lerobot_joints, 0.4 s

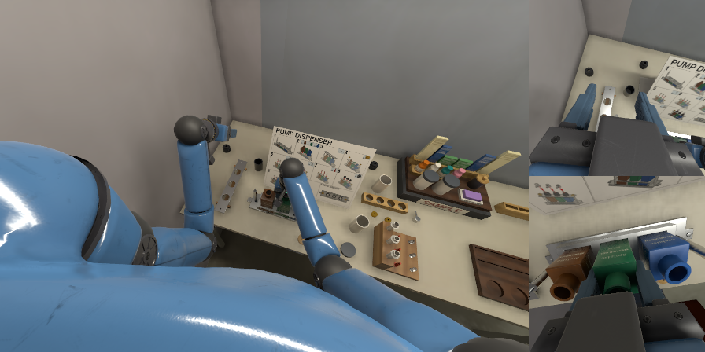R joints -34 18 85 0 -103 35, 466 47 921, 0 -1 -100, -1 -100 1, 53. L joints 17 9 133 10 -98 -9, 542 313 1158, 71 3 -71, 4 -100 0, 61. Torso joints 777. Base. Head 18 58. Camera 95 21 1688, 50 16 -85, 31 -95 0
{"right_j1.pos": -34.4, "right_j2.pos": 18.4, "right_j3.pos": 84.6, "right_j4.pos": -0.4, "right_j5.pos": -103.3, "right_j6.pos": 34.6, "right_grip.pos": 57, "left_j1.pos": 16.8, "left_j2.pos": 8.9, "left_j3.pos": 133.0, "left_j4.pos": 10.4, "left_j5.pos": -97.8, "left_j6.pos": -8.8, "left_grip.pos": 65, "t1.pos": 777.0, "forward.pos": 0.0, "left.pos": 0.0, "turn_left.pos": 0.0, "pan.pos": 17.9, "tilt.pos": 58.3}

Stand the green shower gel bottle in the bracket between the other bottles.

{"right_j1.pos": -34.5, "right_j2.pos": 18.0, "right_j3.pos": 81.7, "right_j4.pos": -0.4, "right_j5.pos": -99.9, "right_j6.pos": 34.7, "right_grip.pos": 48, "left_j1.pos": 16.8, "left_j2.pos": 8.9, "left_j3.pos": 133.1, "left_j4.pos": 10.4, "left_j5.pos": -97.8, "left_j6.pos": -8.8, "left_grip.pos": 65, "t1.pos": 777.0, "forward.pos": 0.1, "left.pos": -0.1, "turn_left.pos": 0.0, "pan.pos": 17.8, "tilt.pos": 58.3}
